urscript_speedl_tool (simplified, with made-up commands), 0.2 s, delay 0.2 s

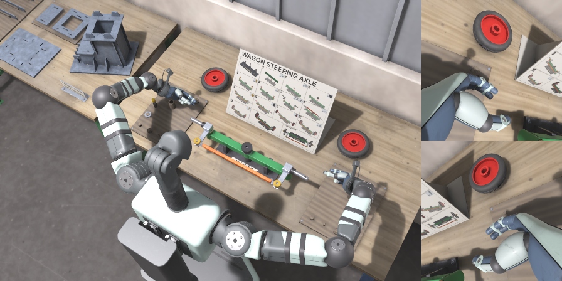R 255 1649 806, -81 30 50, 52 76 38, 41, tips 13 13 104, 20 66 105, 6 67 105, -8 34 55. L -268 1650 1162, 76 29 -58, -16 -78 -61, 41, tips 12 -13 105, 20 -66 106, 5 -66 106, -8 -34 55. Base. Camera 1743, -10 86 51, 99 11 0

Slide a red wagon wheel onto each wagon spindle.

right: speedl(in_tool([0.053, 0.072, -0.010, -0.22, -0.55, -0.39]), a=5)
right: rq_move(123)
right: set_thumb([0.000, 0.000, 0.000])
right: set_index([0.000, 0.000, 0.000])
right: set_middle([0.000, 0.000, 0.000])
right: set_ring([0.000, 0.000, 0.000])
left: speedl(in_tool([0.054, -0.068, -0.010, 0.25, -0.55, 0.41]), a=5)
left: rq_move(127)
left: set_thumb([0.000, 0.000, 0.000])
left: set_index([0.000, 0.000, 0.000])
left: set_middle([0.000, 0.000, 0.000])
left: set_ring([0.000, 0.000, 0.000])
set_base([0.000, 0.000, 0.00])
